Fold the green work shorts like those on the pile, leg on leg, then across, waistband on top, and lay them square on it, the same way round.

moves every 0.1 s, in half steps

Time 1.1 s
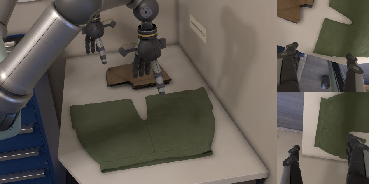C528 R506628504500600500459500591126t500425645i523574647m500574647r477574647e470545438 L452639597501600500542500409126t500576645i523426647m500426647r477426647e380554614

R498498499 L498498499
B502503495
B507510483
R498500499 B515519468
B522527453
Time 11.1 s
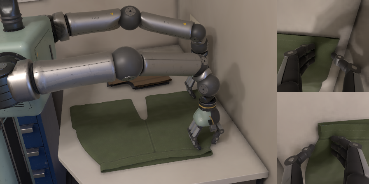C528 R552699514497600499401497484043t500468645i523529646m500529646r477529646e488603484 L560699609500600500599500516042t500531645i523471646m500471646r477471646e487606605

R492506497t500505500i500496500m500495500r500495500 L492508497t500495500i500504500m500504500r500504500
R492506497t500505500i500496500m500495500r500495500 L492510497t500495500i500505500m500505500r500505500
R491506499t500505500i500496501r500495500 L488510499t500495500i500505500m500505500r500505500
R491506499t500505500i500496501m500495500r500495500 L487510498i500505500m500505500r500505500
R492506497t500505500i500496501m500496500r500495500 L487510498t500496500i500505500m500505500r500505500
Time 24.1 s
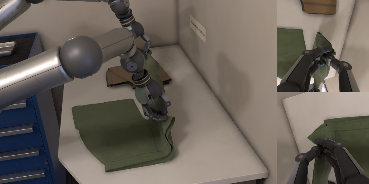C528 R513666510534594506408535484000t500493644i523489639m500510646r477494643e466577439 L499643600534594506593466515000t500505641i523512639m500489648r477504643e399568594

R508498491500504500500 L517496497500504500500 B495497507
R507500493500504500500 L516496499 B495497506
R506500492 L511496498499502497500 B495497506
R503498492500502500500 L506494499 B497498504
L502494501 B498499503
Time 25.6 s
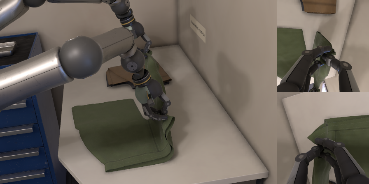C528 R513666511534594506407534485000t500493644i523489639m500510646r477493643e466577439 L500643600534594505593466515000t500505641i523512639m500489648r477504643e398570589

hold
hold
hold
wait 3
L497498501
R495498497 L493500500
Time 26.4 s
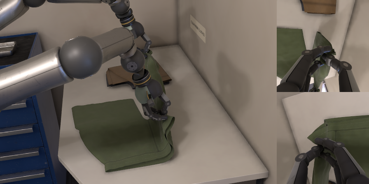C528 R513666510534594506407534485000t500493644i523489639m500510646r477493643e466577439 L500643600534594505593466515000t500505641i523512639m500489648r477504643e398570589

R491500496499500497500 L484502499499500497500
R486500495501500496500 L475502497501500496500
R483500496501502496500 L469502496501500496500
R481500496501502496500 L466502496501500496500
R479502495501500496500 L465504495501500496500
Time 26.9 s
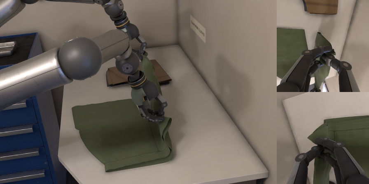C528 R509667510537593506408537485000t500493644i523489639m500510646r477493643e466577437 L494644599537593506592463515000t500505641i523512639m500489648r477504643e392568596

R478504492501500496500 L460506494501500496500
R476504493501502496500 L459508493500500493500
R476504493500502493500 L457510492500500493500
R473504493500500493500 L456510494500500493500
R471506492502500494500 L454514493500500493500
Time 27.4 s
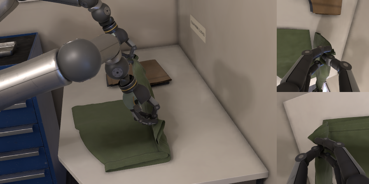C528 R503668508542591507410542485000t500493644i523489639m500510646r477493643e465577435 L484647597542591507589458514000t500505641i523512639m500489648r477504643e381567607

R473508493502502494500 L454516493500500493500
R473510493500502493500 L451520493500500493500
R471512492500500493500 L453524494500500493500
R471514492500500493500 L453526494502500494500
R471514492500500493500 L451528493502500494500e469512524
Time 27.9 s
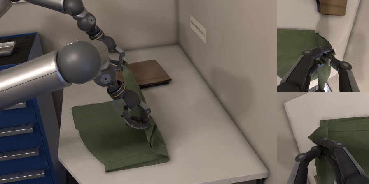C528 R496671507547588508413548486000t500493644i523489639m500510646r477493643e466578435 L472653596548588508587452513000t500505641i523512639m500489648r477504643e370569616

R470516494500500493500 L453530494500500493500e467514526
R470516494501502491500 L453534494501500491500e467518526
R472518495501502491500 L453536494501500491500
R473520493500500493500 L454538493500500493500
R473518493502500494500e502504518 L457536492500500493500
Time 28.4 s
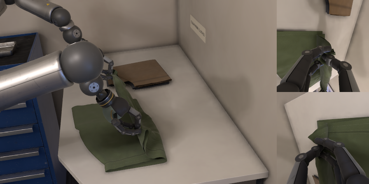C528 R489676506554584508417554487000t500493644i523489639m500510646r477493643e467580438 L460663594554584509583445513000t500505641i523512639m500489648r477504643e361574622

R473520493503500492500 L457538492500500493500
R473520493501500491500 L459538493500500493500e472546527
R473520493500502493500e502504533 L460538494500500493500e472552527
R475520495502502494500e496492541 L462536495500500493500
R477520494500500493500e496492541 L462536495502500494500
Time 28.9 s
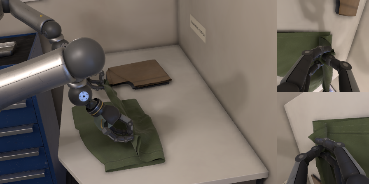C528 R482681504559580510421560488000t500493644i523489639m500510646r477493643e466579446 L450673592559580509579440512000t500505641i523512639m500489648r477504643e354584628

R477518494500500493500e499504540 L463536494502500494500
R478518492501502496500e501512534 L466534493500500493500e469548517
R480520494501502496500e499512536 L469532496500500493500e466554518
R482518495502500494500e495508543 L469532496502500494500
R482516495502500494500e493502541 L472528495501500496500
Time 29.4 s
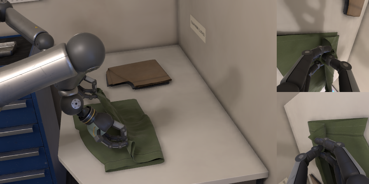C528 R477686504564577510424564488000t500493644i523489639m500510646r477493643e466581457 L442683591564576510575435512000t500505641i523512639m500489648r477504643e346595632

R483514493501500496500e492500540 L475528495501500496500
R485514494501502496500e492500540 L475526495501500496500e470540508
R486512495501502496500e489500541 L476522496501500496500e464540509
R487512494e489500536 L480520498501500496500e472532505
R490510493499502497500e489498534 L482516497501500496500
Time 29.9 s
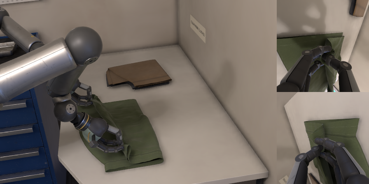C528 R474690503566574511427567488000t500493644i523489639m500510646r477494643e463580468 L436689590566574511573433511000t500505641i523512639m500489648r477504643e339603634

R492506494e492500526 L487510498
R496502495501500498500e495498511 L493504500
hold
hold
hold
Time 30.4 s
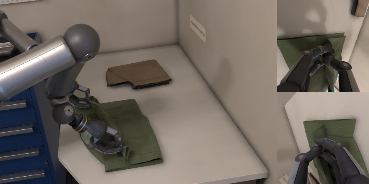C528 R473691503567573511428568488000t500493644i523489639m500510646r477494643e461580472 L435691590567573511572432511000t500505641i523512639m500489648r477504643e337605634

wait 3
R499500494
R496500495500502500500 L493500500
R492502494 L490502500
R486504495 L486502503
R485504497e489498526 L485504504
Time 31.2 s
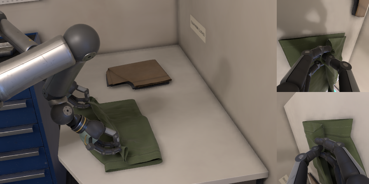C528 R471692503567573511428568488000t500493644i523489639m500510646r477494643e461581474 L433692590567573511573432511000t500505641i523512639m500489648r477504643e335606634

R485506497e484492533 L485504504
R485506494e484494530 L485504504e477512501
R486504495 L485504504e477514501
R489502495 L488502504e481512499
hold
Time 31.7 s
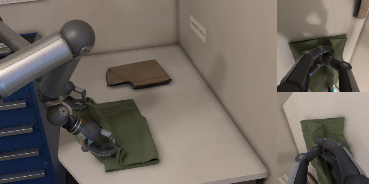C528 R467693503567573511428568488000t500493644i523489639m500510646r477494643e457580481 L430693591567573511573432511000t500505641i523512639m500489648r477504643e330608634

hold
L497498501
hold
hold
R499498494t500529480 L497496501t500478486r500509495
R499498494499502502500t500517488i500510504m500489495r500502499 Lt500489493i500490504m500514493r500499499
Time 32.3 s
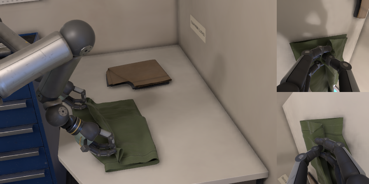C528 R467693503567573511428568488000t500493644i523489639m500510646r477494643e457580481 L430693591567573511573432511000t500505641i523512639m500489648r477504643e330608634

R499498494t500493498i500528507m500508499r500522503 L497496501499500502500t500511502i500472508m500494498r500481503
R499498494501502503500t500474500i500541507m500520500r500534503 L496496499t500527504i500460507m500483498r500467504
R498498496t500470502m500523501r500530502 L497496498501500503500t500531504i500466504m500480499r500470503
R497498498501500503500i500522502m500517501r500523501 L498496496i500477501m500481500r500477501
Rt500488501i500509500m500508500r500511500 L498496496499500502500t500512501m500490500r500489500
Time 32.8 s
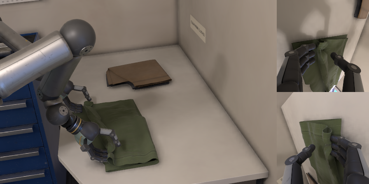C528 R467693502565575510426566488047t500468645i523531647m500532647r477531647e457579479 L429693592566575510574434511046t500533645i523470647m500469647r477470647e330608634

R496498499i500504500m500502500 L495498497t500504500i500495500
R488496496499500504500t500499500r500501500 L491496496499500504500
R482496495499500509500 L482496495499500509500
R480496494499500512500 L479494495499500512500
R478496492499500512500 L481496496499500512500
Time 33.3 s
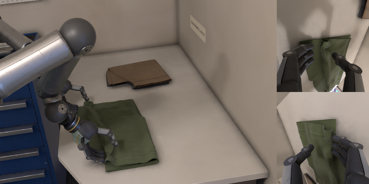C528 R463692502560579510422561488050t500465645i523533647m500533647r477533647e458577476 L425692591560579509578439512050t500535645i523467647m500467647r477467647e330606634

R478496492498500510500 L479496495499500512500
R480496494498500510500 L479494495498500510500
R480490494499500512500 L479488495499500512500
R482482495499500512500 L481480496499498512500
R483478493498500513500 L482478495498498513500
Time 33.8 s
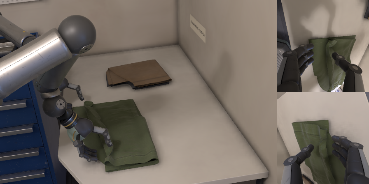C528 R458690501552585508416552487050t500465645i523533647m500533647r477533647e460573469 L420690590552585508584448514050t500535645i523467647m500467647r477467647e332602634

R483476493498500513500 L481476496498500513500
R483478493498500513500 L481476496500500514500
R482478495498500513500 L481478496500500514500
R483478493498500513500e496476463 L482478495498500513500
R486480493499500512500 L483478496499500512500
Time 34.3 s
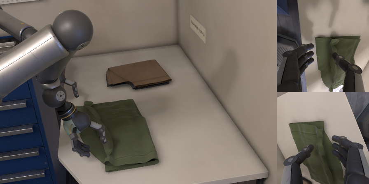C528 R453684499541591506410541486050t500465645i523533647m500533647r477533647e460567459 L415684589541591506590459514050t500535645i523467647m500467647r477467647e334597634

R488486496500500507500 L488484496500500507500
L495494497
hold
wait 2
R499498497
L499498497
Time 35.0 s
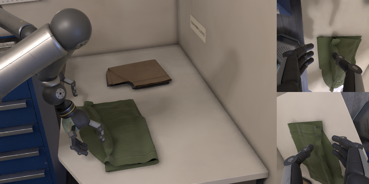C528 R452683499539592506409539486050t500465645i523533647m500533647r477533647e459565456 L414683589539592506591461514050t500535645i523467647m500467647r477467647e335596634

L502500497
hold
L499498497
hold
hold
R501498503499498504500t500496500i500504500m500503500r500503500 L504498498499500504500t500503500i500497500m500497500r500497500
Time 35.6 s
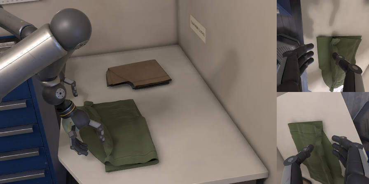C528 R452683499538592506409539486050t500465645i523533647m500533647r477533647e459565456 L414683589538592506591461514050t500535645i523467647m500467647r477467647e335596634

R503498509500498507500t500493500i500507500m500507500r500507500 L509498497499498509500t500507500i500493500m500493500r500493500
R506500516499498509500t500490500i500510500m500510500r500510500 L515498496498498510500t500510500i500490500m500490500r500490500
R505500518496498512500t500488500i500511500m500511500r500511500 L517496497499498512500t500512500i500489500m500489500r500489500
R504498522498498513500t500488500i500512500m500511500r500512500 L518496498498498513500t500512500i500489500m500489500r500488500e547478489
R505496525498498513500t500488500i500511500m500511500r500511500 L519496496497498515500t500512500i500489500m500489500r500489500
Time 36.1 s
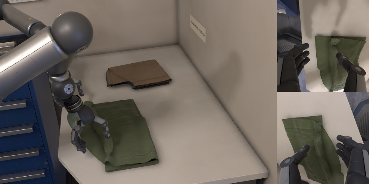C528 R453683505528596505406529483078t500452645i523548647m500547647r477548647e461566453 L418683589528596504594472517078t500548645i523453647m500453647r477452647e345592632

R508496527499496516500t500492500 L522498496497496515500
R508498530497496518500 L525498495499496516500
R509500533496496519500 L529498493497496518500
R509498536496496519500 L529498493496496519500
R508498537497496518500 L529498493496496519500
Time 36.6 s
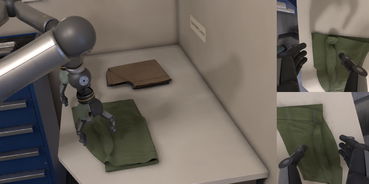C528 R456683514511599502403511479089t500446645i523553647m500553647r477553647e462569453 L426683588511599502597489521090t500554645i523447647m500447647r477447647e360588627

R509500540496496519500 L530498492496496519500e564480467
R510500541498496520500 L531500490496496519500e566474461
R509502543499496519500 L533500491499496519500e564482459
R507506539499496519500 L530504492499496519500e564498459
R508508535497496518500 L525510493497496518500e558506462
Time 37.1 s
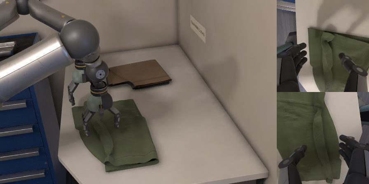C528 R458684525492600499403492475090t500446645i523553647m500553647r477553647e462574460 L434684586492600499597508525090t500555645i523447647m500447647r477447647e377584618

R507514529497496518500 L519514494497496518500e553506462
R504518522497496518500 L515518493499496516500e552508460
R503522514499498512500 L510520492499498512500e539506468
R500524507500498507500 L505522493500498507500e530506474
R497526501 L498524496
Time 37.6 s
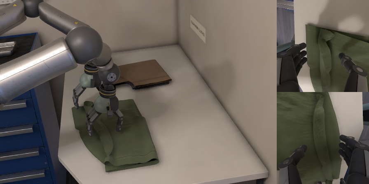C528 R459690530481598497406480473090t500446645i523553647m500553647r477553647e463580467 L437690584481598497594519527090t500555645i523447647m500447647r477447647e388585609

R496526499 L495526497500500500500
R495522497500500500500 L495524497
R497518498 L497518498500500500500
L498508499
R498502499 L498502499
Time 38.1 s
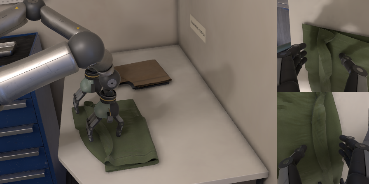C528 R458695530480598497406480473090t500446645i523553647m500553647r477553647e463584468 L437695584480598497594520527090t500555645i523447647m500447647r477447647e389589609

hold
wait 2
R499498497
hold
R500498500
L497500501
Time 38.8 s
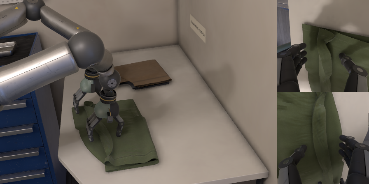C528 R459695530480598497406480473090t500446645i523553647m500553647r477553647e463584468 L437695584481598497594520527090t500555645i523447647m500447647r477447647e389589609

R498498499
hold
L498498499
R491500496 L492498497
R478504492 L483498496
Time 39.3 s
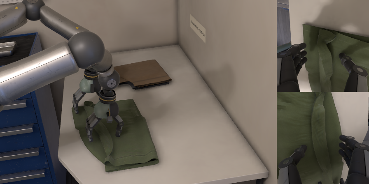C528 R457695530480598497406480473090t500446645i523553647m500553647r477553647e463584468 L436695584481598497594519527090t500555645i523447647m500447647r477447647e389589610

R472504491 L477498494t500500499
R472500491 L476498493
R472498491 L476498493
R474498492e499494497 L476498493t500499500
R474498492 L475500495
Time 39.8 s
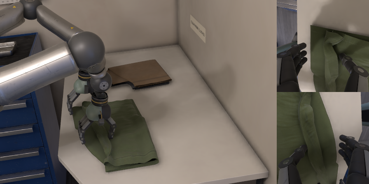C528 R450696528481598497406481473090t500446645i523553647m500553647r477553647e464583467 L429695583481598497594519527091t500555644i523447647m500447647r477447647e385588613

R474498492 L475500495
R474498492 L473498493
R471498490 L471496492
R469496488 L470496491
R470496491 L468496490t500498501
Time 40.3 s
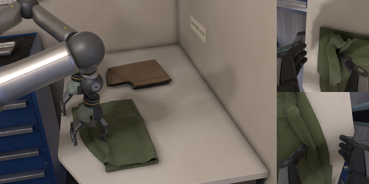C528 R443695525481598497406480473090t500446645i523553647m500553647r477553647e464583465 L422695581481598497594519527090t500555644i523447647m500447647r477447647e381588616

R470496491 L469496488
R468496490 L471496490
R471496490 L470496491e492496504
R474498492 L471498492e493496503
R474500492 L474498492
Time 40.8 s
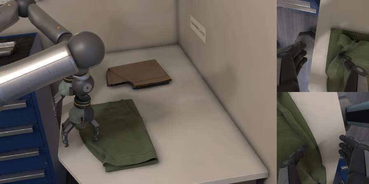C528 R435695523481598497406480473090t500446645i523553647m500553647r477553647e464583465 L414694579481598497594519527090t500554645i523447647m500447647r477447647e377587618

R474500492 L474500492
R474498492 L474500492
R474498492 L472500491t500500501
R474500492 L472500491t500500501
R474500492 L474500492t500499500
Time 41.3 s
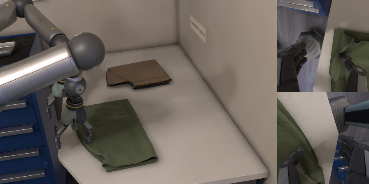C528 R428695521481598497406480473090t500446645i523553647m500553647r477553647e465584465 L408695577481598497594519527091t500556646i523447647m500447647r477447647e374588621

R480498494e498494503 L480498494
R491498496 L489498495
R497498498
hold
hold
